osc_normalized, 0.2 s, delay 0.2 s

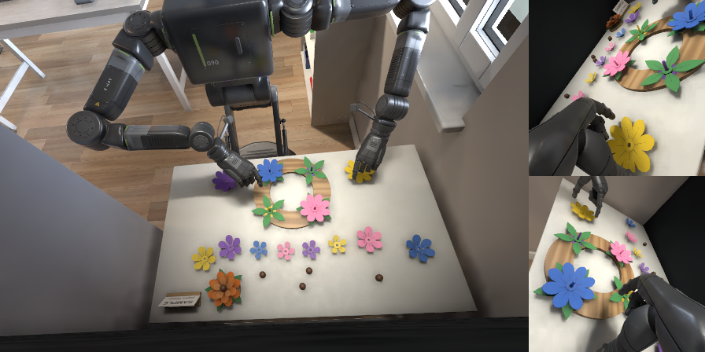R 350 19 88, 1 0 -100, 52 85 1, 62, tips 15 -5 125, 15 99 125, 7 43 74, -10 40 66, -21 39 59. L 318 413 44, 0 1 -100, -83 56 0, 61, tips 15 5 124, 14 -99 125, 6 -44 74, -10 -40 66, -22 -39 59. Base. Camera 786 154 868, -49 -8 -87, 4 99 -12

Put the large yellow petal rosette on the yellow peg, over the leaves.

[-0.097, -0.212, -0.099, 0.004, -0.009, 0.076, -0.28, 0.000, 0.000, 0.000, 0.000, 0.000, 0.000, 0.000, 0.000, 0.000, 0.000, 0.000, 0.000, 0.000, 0.000, 0.000, 0.000, 0.000, 0.000, 0.000, 0.000, 0.000, -0.28, 0.000, 0.000, 0.000, 0.000, 0.000, 0.000, 0.000, 0.000, 0.000, 0.000, 0.000, 0.000, 0.000, 0.000, 0.000, 0.000, 0.000, 0.000]
